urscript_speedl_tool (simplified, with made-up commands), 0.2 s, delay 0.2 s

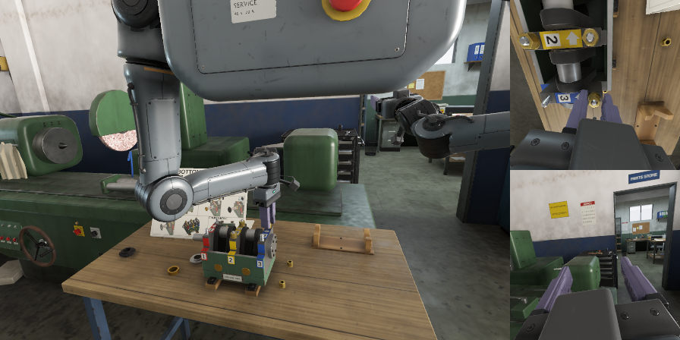R 413 37 855, 12 -19 97, 99 -10 -14, 80. L 20 398 777, -1 100 0, 50 1 86, 25. Base. Camera 1370, -1 28 96, 100 5 0

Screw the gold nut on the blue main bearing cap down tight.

right: speedl(in_tool([0.000, 0.000, 0.000, 0.00, 0.00, 0.00]), a=5)
right: rq_move(38)
left: speedl(in_tool([0.000, 0.000, 0.000, 0.00, 0.00, 0.00]), a=5)
left: rq_move(254)
set_base([0.000, 0.000, 0.00])
